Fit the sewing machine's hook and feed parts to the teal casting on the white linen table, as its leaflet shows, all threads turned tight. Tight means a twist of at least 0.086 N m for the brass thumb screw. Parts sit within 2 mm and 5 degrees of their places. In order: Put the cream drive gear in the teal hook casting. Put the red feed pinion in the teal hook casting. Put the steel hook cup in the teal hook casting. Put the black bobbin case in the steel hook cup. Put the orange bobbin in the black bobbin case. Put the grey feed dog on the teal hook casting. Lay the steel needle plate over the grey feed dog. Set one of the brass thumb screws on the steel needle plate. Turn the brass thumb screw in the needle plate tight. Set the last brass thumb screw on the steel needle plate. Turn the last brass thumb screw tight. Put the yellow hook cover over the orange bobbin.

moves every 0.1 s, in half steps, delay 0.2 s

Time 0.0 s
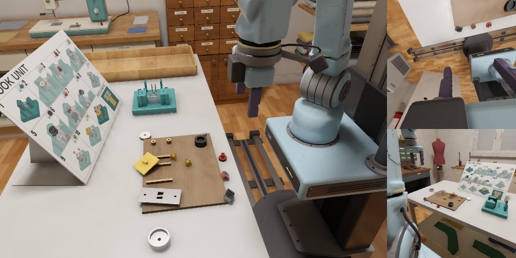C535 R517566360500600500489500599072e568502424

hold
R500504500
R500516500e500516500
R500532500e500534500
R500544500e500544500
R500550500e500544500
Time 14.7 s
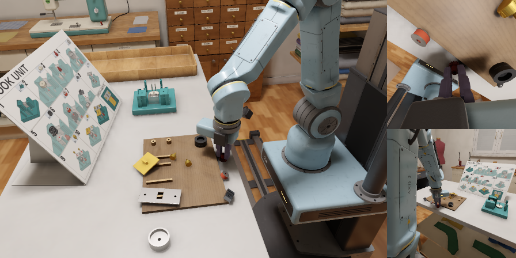C535 R513628403500600500414500550011e567527439

R496444506
R488426514
R475420533
R459426553
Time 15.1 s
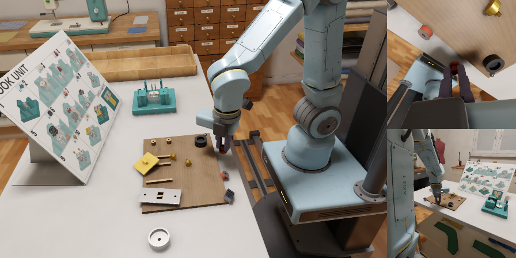C535 R511617404500600500414500550011e574526441

R446448569
R438470580
R434488584
R432498588
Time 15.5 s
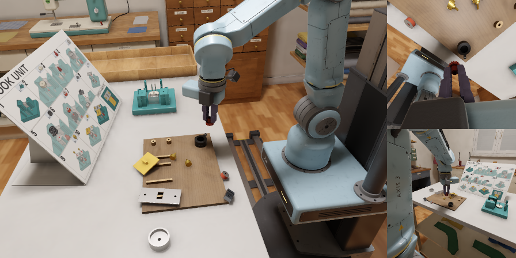C535 R500605419500600500414500550011e574526443

R432502588
R432500588
R434500586
R434500586
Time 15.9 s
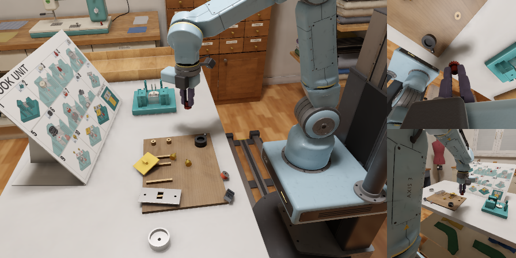C535 R485604438500600500414500550011e563528447

R434500586
R434500586
R432502588
R432502588
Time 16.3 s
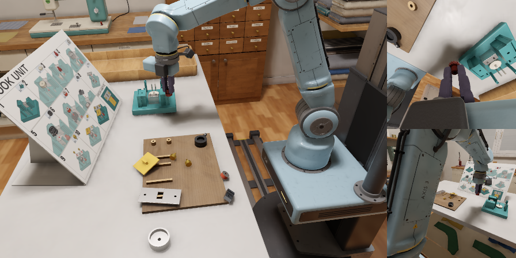C535 R471604458500600500414500550011e550533452

R432502586
R436506584
R446524569
R459540549
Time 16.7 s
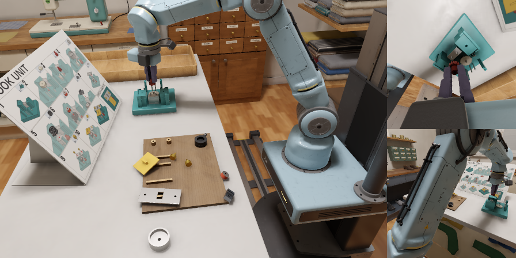C535 R456605477500600500414500550011e536541460

R479540527
R494530508
R500516498
R498508498
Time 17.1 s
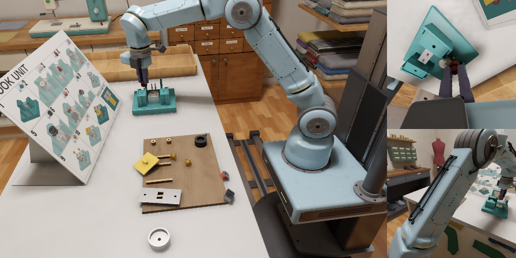C535 R451613484500600500414500550011e529547464

R500504500
hold
hold
hold
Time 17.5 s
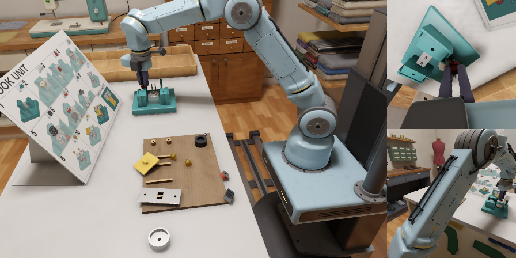C535 R451614484500600500414500550011e529547464

R502502500
R502506500500500502500
R502512500
R500518500
R500520500
R500518500
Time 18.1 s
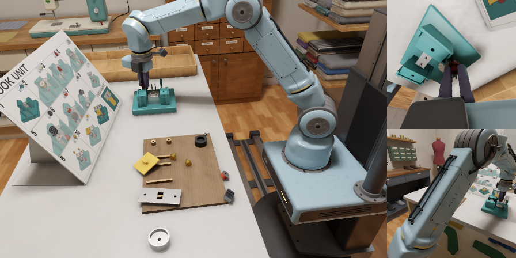C535 R451616484499600500414499550011e529547465

R500516500
R500518500
R500516500
R500512500
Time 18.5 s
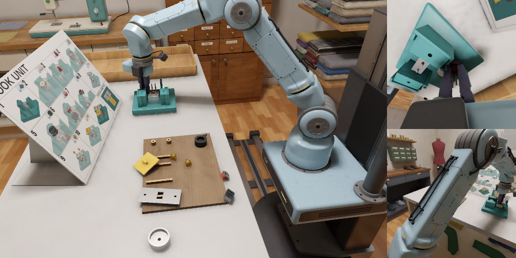C535 R451620484499600500414499550011e528547465

R500508500
hold
hold
R500500500500500500504
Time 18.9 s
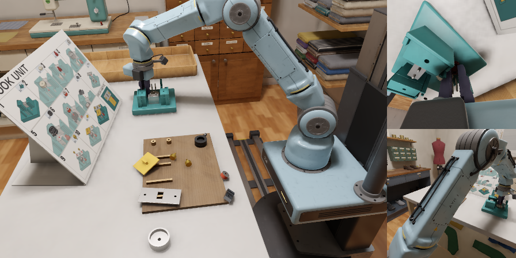C535 R451622484499600500414499550011e528548465

hold
hold
hold
hold
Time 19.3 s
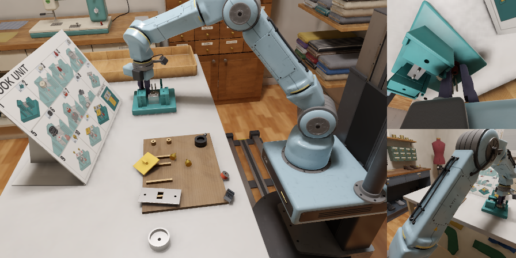C535 R451622484499600500414499550015e528548465

R502498498
R502490498
R500478500
R500458500
R502436500
R505434478500498500535
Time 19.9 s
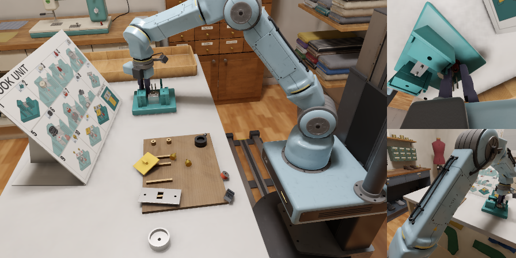C535 R451619484499600500414499550015e529547464

R512452438500496498500
R517474405500492498500
R521490397500492500500
R521498395500492500500
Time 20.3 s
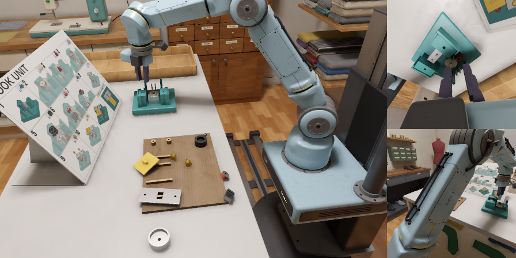C535 R453607475499600500413500549033e534542459

R521500395500492500500
R519500395500492500500
R521500395500494500500
R519500395500494500500
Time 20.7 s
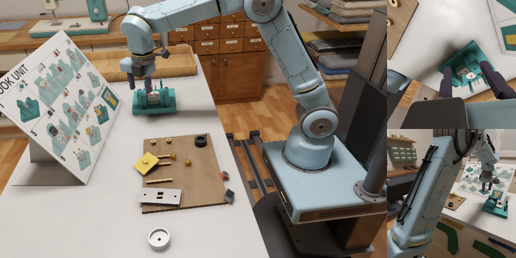C535 R458606451499600500410499543050e539538450

R519500395500492500500
R519500395500492500500
R521500395500492500500
R521500395500492500500
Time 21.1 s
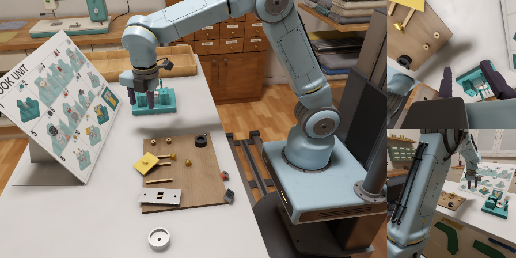C535 R462606428499600500407499538050e541537442

R521500395500492498500
R519500393500492498500
R519500393500492500500
R519500395498494500500
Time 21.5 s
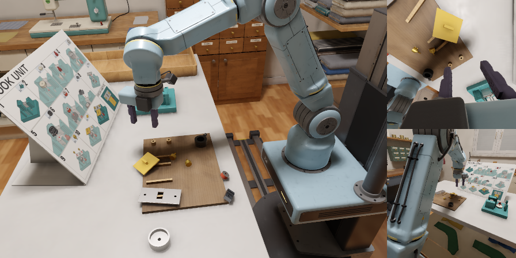C535 R467606404500600500405500532050e541538434

R521500393498494500500
R521502393500492500500
R521500395500492500500
R519500395500492500500
